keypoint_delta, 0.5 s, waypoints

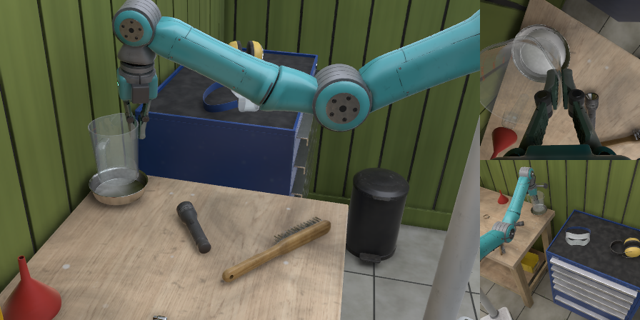R -197 476 959, -9 99 12, 95 5 31, 4. Camera 626, 2 49 87, 100 -3 0

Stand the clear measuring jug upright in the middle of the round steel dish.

R499529499505499502496499499
